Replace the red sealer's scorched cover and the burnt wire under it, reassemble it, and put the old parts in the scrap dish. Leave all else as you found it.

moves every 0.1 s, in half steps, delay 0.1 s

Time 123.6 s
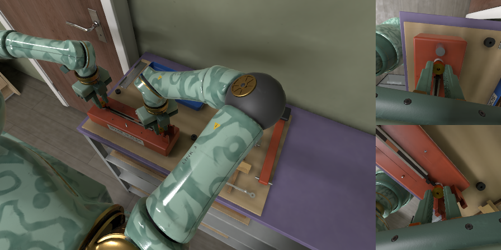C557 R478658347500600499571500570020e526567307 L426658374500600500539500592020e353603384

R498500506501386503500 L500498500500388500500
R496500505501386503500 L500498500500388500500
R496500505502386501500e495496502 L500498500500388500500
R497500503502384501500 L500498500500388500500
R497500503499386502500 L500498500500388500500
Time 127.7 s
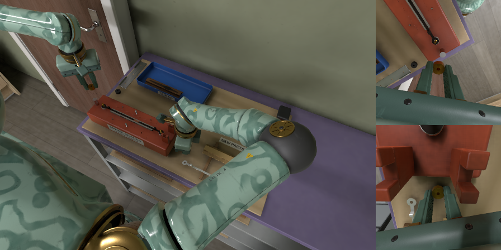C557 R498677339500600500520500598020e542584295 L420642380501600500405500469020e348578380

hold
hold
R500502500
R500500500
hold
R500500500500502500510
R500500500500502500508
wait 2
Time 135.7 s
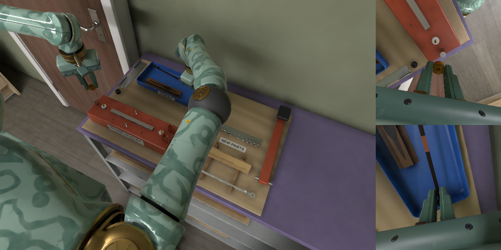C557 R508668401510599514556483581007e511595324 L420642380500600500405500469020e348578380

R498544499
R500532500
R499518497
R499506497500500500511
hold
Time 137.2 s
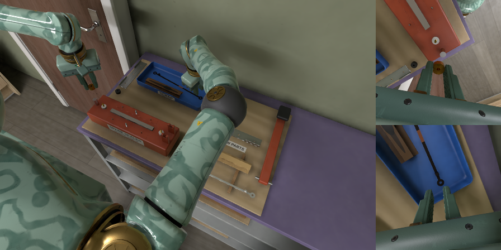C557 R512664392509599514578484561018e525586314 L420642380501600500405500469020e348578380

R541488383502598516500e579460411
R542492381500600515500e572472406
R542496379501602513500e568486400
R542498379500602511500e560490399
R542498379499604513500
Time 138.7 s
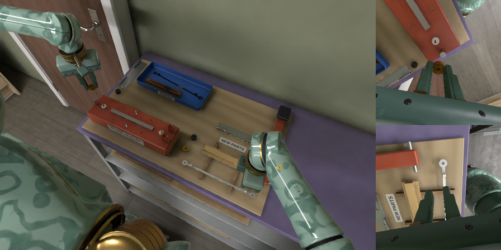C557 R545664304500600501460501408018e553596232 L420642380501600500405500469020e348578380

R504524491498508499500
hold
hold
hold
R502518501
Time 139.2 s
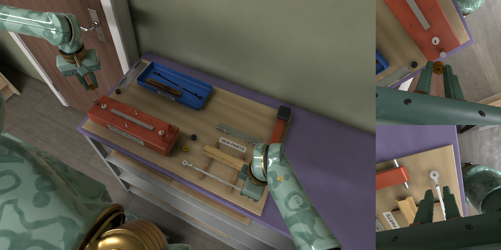C557 R546669302500600500455500411018e553597231 L420642380500600500405500469020e348578380

R504534502
R504534502
R500526500
R498514499
R500504500500500500482
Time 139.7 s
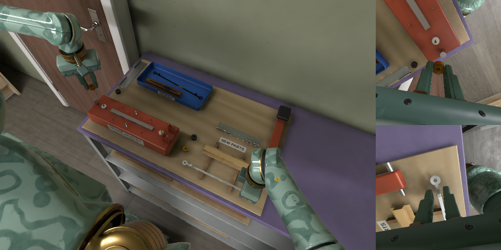C557 R547676302500600500455500411018e553598234 L420642380500600500405500470020e348578380

R500500500
hold
hold
R498496499
R498476499
R497452501
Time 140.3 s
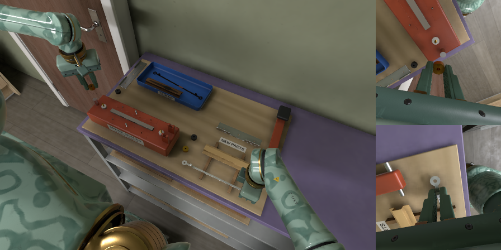C557 R547674302500600500455500411007e553597233 L420642380500600500405500469020e348578380

R491434507
R483424510
R474428515
R468438521
R461448527
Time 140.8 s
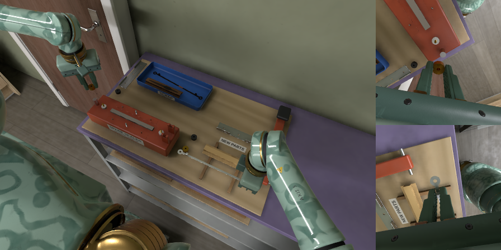C557 R541656306501600500455500411007e553594235 L420642380500600500405500469020e348578380

R453456531500500500500
R447464535
R441470539500500500500
R434476545
R426482550500500500500
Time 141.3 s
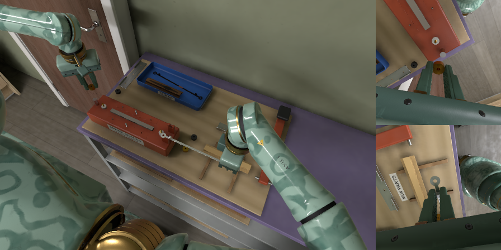C557 R526647316501600499455500411007e555587250 L420642380500600500405500469020e348578380

R417486557501498498500
R408490562
R403494564500500500500e475476619
R402496566
R401496568500500500500
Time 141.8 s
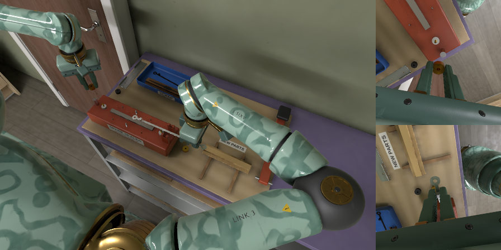C557 R501644332503600498456500410007e549581280 L420642380500600500405500469020e348578380

R402500566
R405506565500500500500
R413512560
R428520549501500498500
R449528535
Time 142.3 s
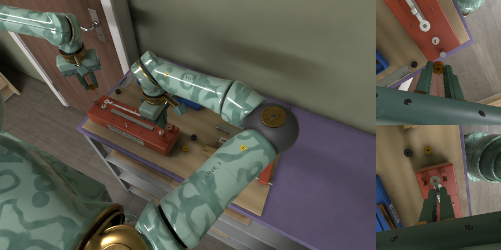C557 R478646346504600497456499410007e536581303 L420642380500600500405500469020e348578380

R470536520
R488536508
R499522502
hold
R500500500
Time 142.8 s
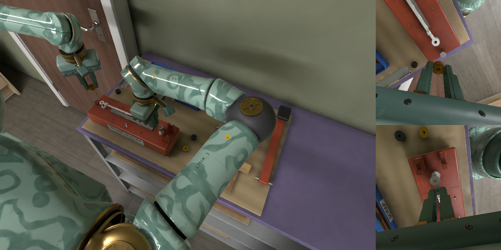C557 R473654350504600498456500410007e530586311 L420642380500600500405500470020e348578380

hold
hold
R500500500
R497504501
R497508501
R500510500
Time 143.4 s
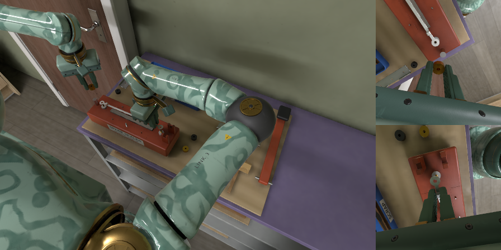C557 R472654350504600498456500410007e529587311 L420642380500600500405500469020e348578380

R501510498
R501510498
hold
hold
hold
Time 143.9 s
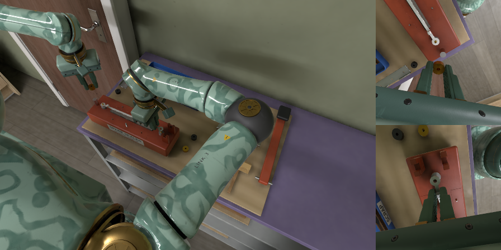C557 R472657350504600498456500410007e530588311 L420642380500600500405500469020e348578380

R499500497
R499504497502500501500
R499508497501500503500
R501510498501500503500
R500512500503500503500
R498514499503500503500
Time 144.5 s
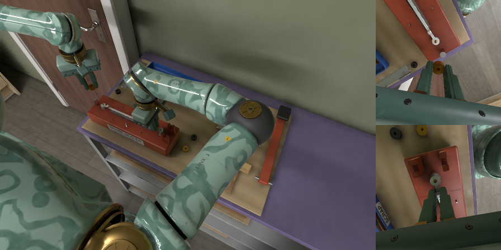C557 R472659350503600499456500410007e531590310 L420642380500600500405500469020e348578380

R499514497501500503500
R501512498501500503500
R500508500501500503500
hold
hold
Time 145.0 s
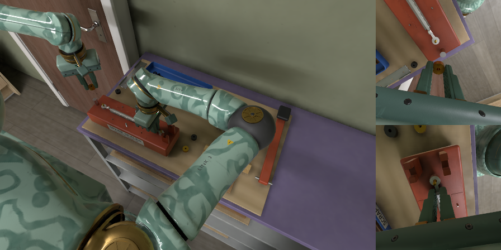C557 R472662350500600500456500410007e532593310 L420642380500600500405500469020e348578380

R500500500500500500511
hold
hold
hold
R499494497
R501472498500498500500
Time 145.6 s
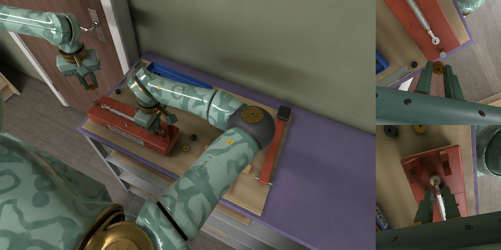C557 R472662350500600500456500410018e532593310 L420642380500600500405500469020e348578380

R503448499500492500500
R509444495500462500500e505452487
R517452490500430500515
R524466488500408500500
R527478487500394500500
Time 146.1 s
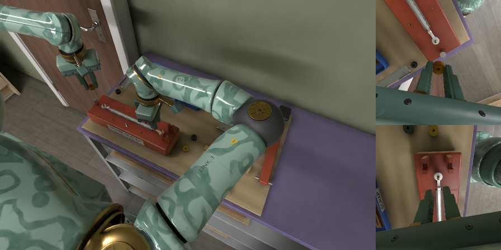C557 R475650349500600500491500400033e534582306 L420642380501600500405500469020e348578380

R528488485500390500500
R528492485500390500500
R529494486500390500500
R529498486500390500500
R527500487500390500500
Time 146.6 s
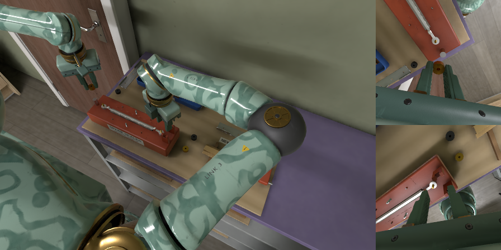C557 R483647345500600501580501440033e538577298 L420642380501600500405500469020e348578380

R527500487498390499500
R529500486500388500500
R529502486500388500500
R528510485500390500500e509488478
R527518487500392500500
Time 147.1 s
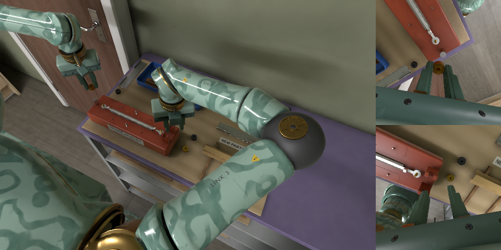C557 R491648342500600500592500539033e542574292 L420642380500600500405500469020e348578380

R527530487500396500500
R525544486500402500500
R522560489500420500500
R514572493500440500500
R508570497500466500500
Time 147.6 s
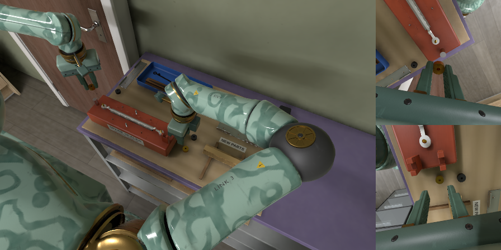C557 R498660339500600500530500595033e544579290 L420642380500600500405500469020e348578380

R503558497501486498500
R501532498
hold
hold
hold
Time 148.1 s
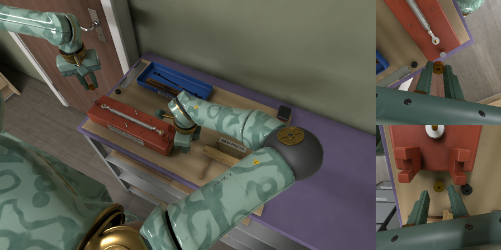C557 R498671339500600500520500598033e544584292 L420642380500600500405500469020e348578380

R500514500
R501528503
R499528502
R498522499
R501512498
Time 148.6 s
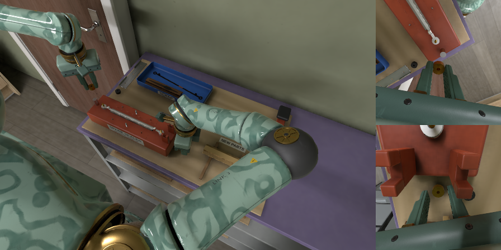C557 R498676339500600500520500598033e544587294 L420642380500600500405500469020e348578380

R501502498500500500467
hold
hold
hold
R500496500 L502500496500498500500
R498474499 L510508487500492500500
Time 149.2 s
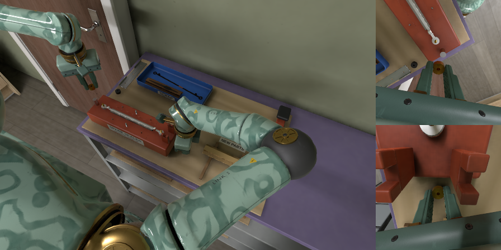C557 R498677339500600500520500598020e544587294 L420642380500600500405500469020e348578380

R498450499500498500500 L520514478500486500500
R496430500500490500500 L521518476500486500500
R493422501499482502500 L517520479500488500500
R487422506499474502500e491448490 L510524485500490500500
R484430507500464500500 L508528490
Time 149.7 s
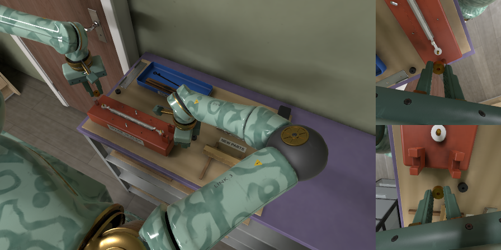C557 R497661340499600500510500599020e543576290 L425647375500600500409500459020e354579382

R480442507500452500500 L504530495501498498500
R477452510500442500500 L501528498
R471462512500430500500 L498516499
R467470512500418500500
R464480514500410500500 L500500500
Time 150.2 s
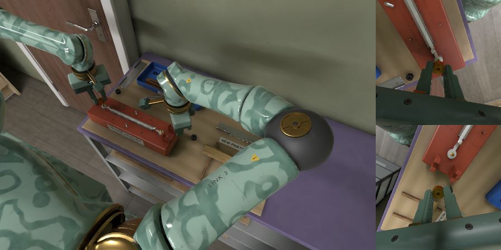C557 R492648342500600500464500593020e540569292 L425653374501600500410501457020e355582382

R461490517500402500500
R459500516500396500500
R459506516500398500500
R464514514500412500500
R472524510500432500500
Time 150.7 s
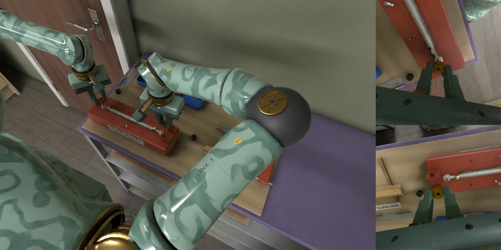C557 R480647346500600500402500521020e531567302 L425654374501600500410501457020e355582383

R484534507500458500500
R495536502500482500500
R500522500
hold
L499498497
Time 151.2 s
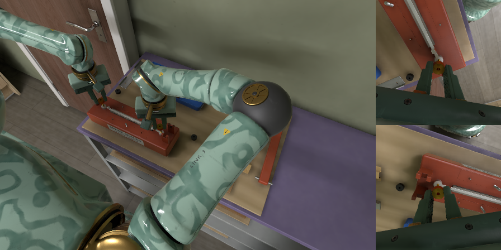C557 R477654348500600500400500494020e530571305 L425654374501600500410501457020e355582383

hold
hold
R500502500 L501502498
R500504500 L499504497
R501508498 L498508499
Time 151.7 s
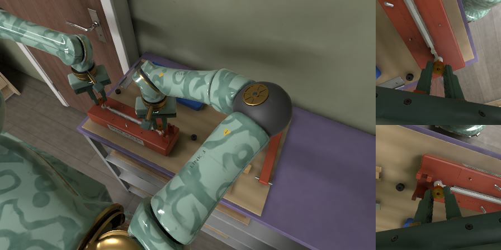C557 R477654348500600500400500494020e530571306 L425654374501600500410501457020e355582383

R501512498 L498510499
R498514499 L500512500
R498514499 L501510498
L499506497
hold
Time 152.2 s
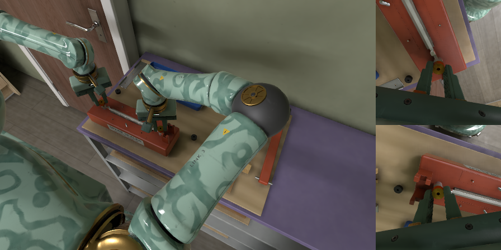C557 R477658348500600500400500494020e530573307 L425657374501600500410501457020e355584383

hold
R501502498 L499504497
R501506498 L499506497
R500508500 L499508497499500502500
R498506499500508500500 L499506497499508502500
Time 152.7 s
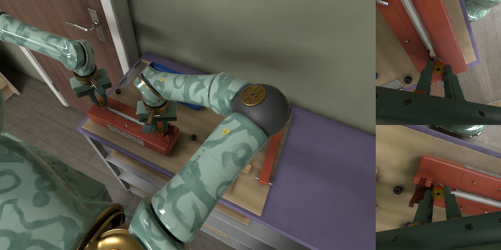C557 R478659348500600500400500494020e530574307 L425658374501600500410501457020e355584383

R498504499500546500500 L499504497500546500500
R498504499500588500500 L499502497500588500500e492528503
R498504499500608500500 L499502497498608499500
R498504499502612501500e504508500 L499502497497612501500
R498504499502614501500 L499502497499614502500
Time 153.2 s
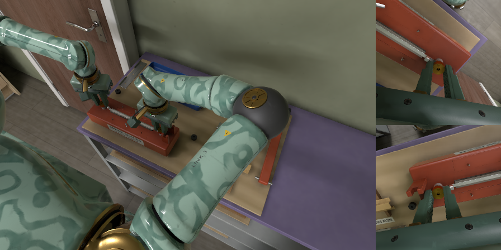C557 R478659348500600500423500564020e531575307 L426658374500600500405500530020e354590384

R498504499500614500500 L499502497500614500500
R498504499500614500500 L499502497498614499500
R498504499502614501500 L497502497498614499500
R497504501502614501500 L497502497498616499500
R497504501500614500500 L497502497498614499500
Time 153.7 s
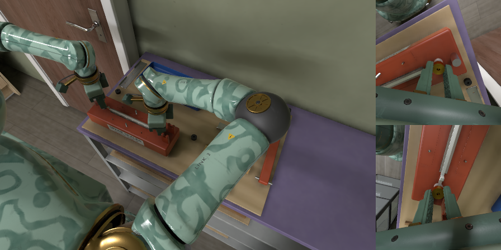C557 R478659347500600500518500598020e532579306 L426658374500600500480500598020e353597384

R497504501501614498500 L496502498499614502500
R497504501503614499500 L496502498499614502500e501534498
R497504501502614501500 L496502498497614501500
R499504502502612501500 L496502498498612499500
R499504502500612500500 L496502498500614500500
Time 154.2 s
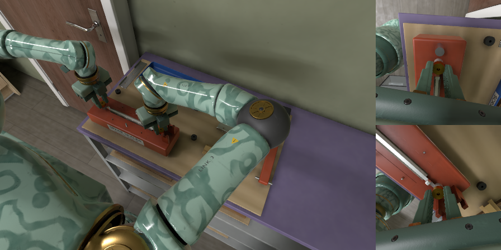C557 R478659347500600500594500533020e534584306 L426658374500600500575500566020e353605383

R499504502501614498500 L496502498500614500500
R499504502501614498500 L496502498499614502500
R499504502503612499500 L496502498499612502500
R500504500503614499500 L496502498497614501500
R500504500500614500500 L496502498498614499500e503538493
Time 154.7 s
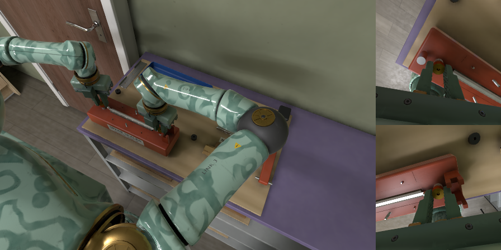C557 R477659347500600500576500434020e535589306 L426658374500600500595500467020e354611383

R500504500500614500500 L496502498498614499500
R500504500501614498500 L496502498500614500500
R500504500501614498500 L498502499500614500500
R500504500500614500500 L499502497499614502500
R500504500500612500500 L497502497499612502500e506538490
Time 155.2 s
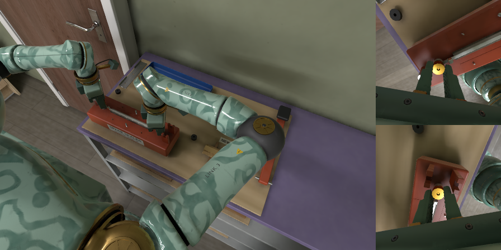C557 R477659348500600500480500402020e536597305 L426658374500600501518501402020e355620381

R500504500501606498500 L497502497498606499500
R501504498501568498500 L499502497498568499500
R501504498500526500500 L499502497497526501500
hold
hold
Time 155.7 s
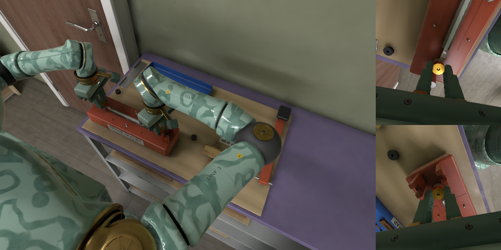C557 R477659348500600500435500424020e536600305 L426658374500600501468501405020e356624379

R501504498500500500510 L497502497500500500510
R501504498500500500508 L497502497500500500508
hold
hold
R498494499500498500500 L500496500500496500500
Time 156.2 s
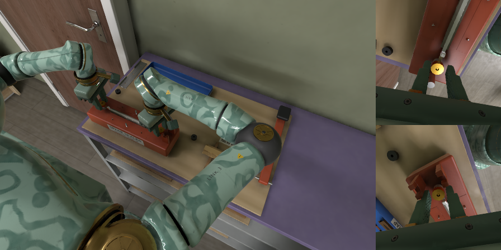C557 R478659348500600500435500424028e536601305 L425659374500600500468501405028e356625379

R498468499500482500500e499470502 L502480501500480500500
R498444499500458500500 L502466501500458500500
R499458497500426500500 L500474500500426500500
R499484497499398502500 L498490499500398500500
R500498500499386502500 L500498500500384500500
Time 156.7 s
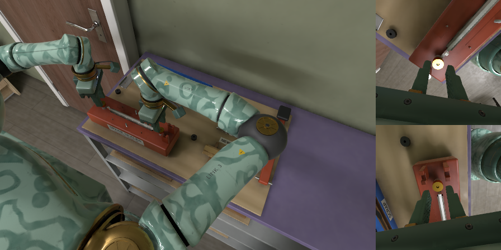C557 R477651347500600500482500402028e536592305 L425654374500600500521500402028e355616382

R501500503500384500500 L500500500500380500500e493468506
R500498500500384500500 L500500500502380501500
R499498497500382500500 L498498499502382501500
R499500497500384500500 L500498500500382500500
R500500500500384500500 L501498498500382500500
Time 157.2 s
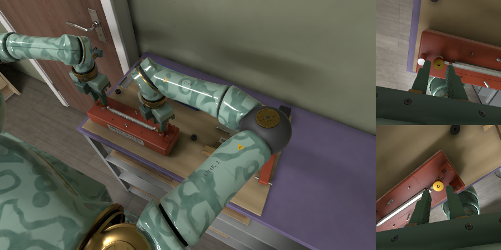C557 R477651347500600500579500439028e535585305 L425654374500600500597500476028e354606383

R500498500499382502500 L501498498500380500500
R500498500499384502500 L498498499500382500500e500476500
R500500500500386500500 L498500499500382500500
R498498499500384500500 L500500500500382500500
R498498499500384500500 L501498498502382501500
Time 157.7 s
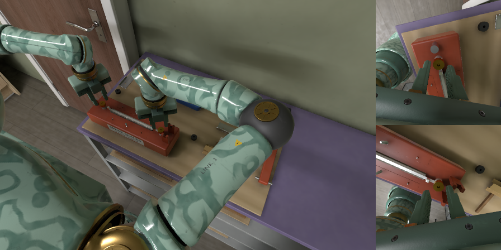C557 R477651348500600500591500542028e534580305 L425654374500600500564500577028e353598384

R501498498500384500500 L501498498499380502500
R501500498499382502500 L501498498500380500500
R500498500499384502500 L500498500500382500500
R500500500500384500500 L500498500500382500500
R498498499500384500500 L500498500500380500500
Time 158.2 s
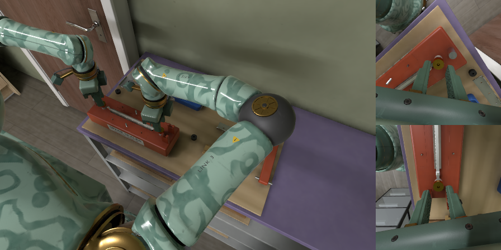C557 R477651348500600500504500600028e533576305 L426654374500600500459500591028e354590384

R499498497500384500500 L499498497500380500500
R501500498500382500500 L499500497500382500500
R500500500500382500500 L500500500500382500500
R500502500500388500500 L500500500500386500500
R498520499500414500500 L500510500500412500500
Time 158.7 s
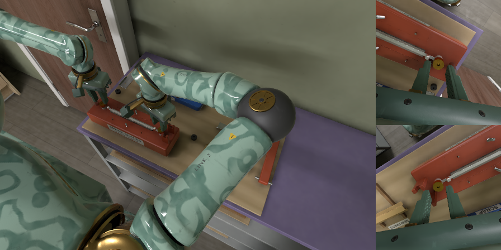C557 R477652348500600500414500550028e532573305 L425654374500600500400500504028e355581382

R499538497498442499500 L501520498500442500500
R500536500498470499500 L500520500500470500500
R500522500 L498512499
hold
R499502497500500500472 L499500497500502500472
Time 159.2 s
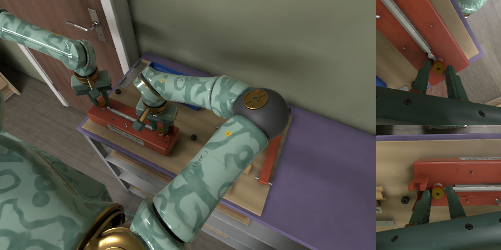C557 R477659348500600499403500525028e531576307 L425658374500600500403500476028e356581383

hold
hold
L500500500500500500500
R500500500502508501500 L500500500500508500500
R500500500502548501500 L500500500500548500500
R500500500500592500500 L500500500500592500500
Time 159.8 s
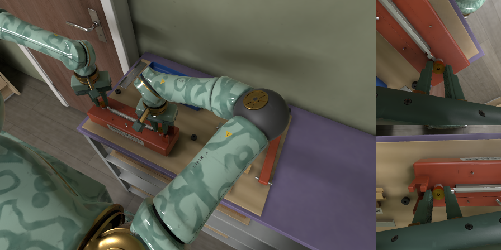C557 R477659347500600500405500531021e531577306 L425658374500600500401500484020e356582383

R500500500500612500500 L500500500500614500500
R500500500502614501500 L500500500500618500500
R500500500503614499500 L498500499500616500500
R500500500501614498500 L498500499500616500500
R500500500500614500500 L498500499500616500500e495536502
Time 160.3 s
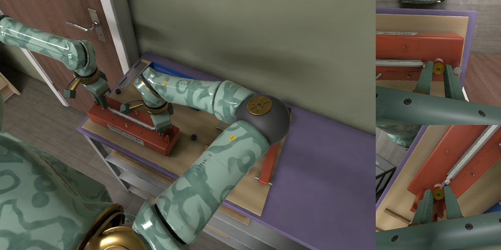C557 R477659347500600500478500598021e533581306 L425658374500600500437500578020e355590384

R500500500500616500500e505510498 L498500499498616499500
R500500500500616500500 L498500499498616499500
R501500498501614498500 L498500499500618500500
R501500498501614498500 L498500499500618500500
R499500497501614498500 L498500499500616500500
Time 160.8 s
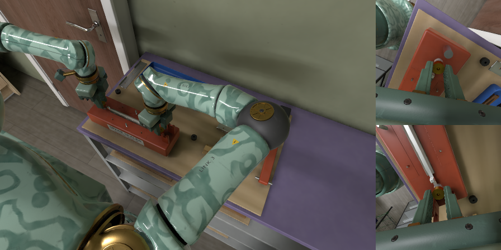C557 R477659348500600500575500566021e534585306 L425658374500600500540500592020e353598384

R499500497501616498500 L498500499500618500500
R499500497500614500500 L498500499500616500500
R499500497500614500500 L498500499500616500500
R499500497500614500500 L498500499500618500500
R499500497500616500500 L498500499500618500500
